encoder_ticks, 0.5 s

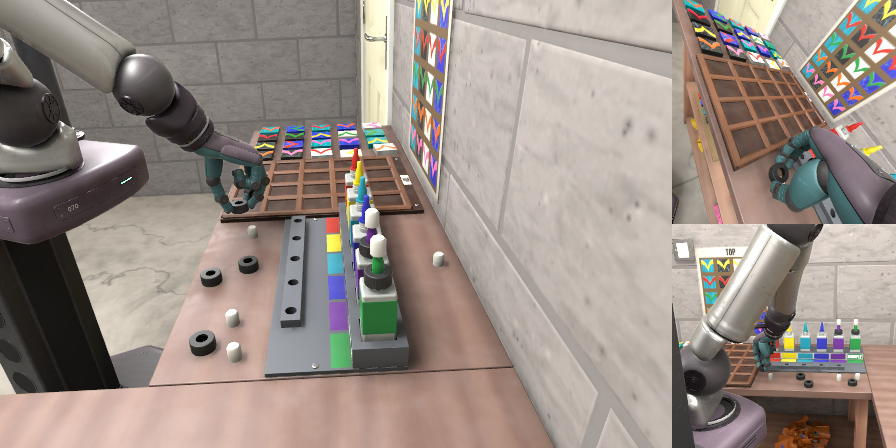R joints 66 34 71 130 -2 17 -59, 399 77 51, 0 0 -100, 55 84 0, 22, tips 15 27 124, 24 64 126, 6 64 125, -10 40 59, -21 40 54. Torso joints 595. Base. Camera 797 -510 370, -32 82 -47, 94 34 -4
2797,2439,2857,3528,2027,2246,1371,22,15,27,124,24,64,126,6,64,125,-10,40,59,-21,40,54,595,0,0,2048

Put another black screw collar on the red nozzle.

2608,2505,2843,3195,1980,2565,1343,7,16,41,121,23,57,123,6,58,123,-10,42,56,-21,41,51,595,0,0,2048
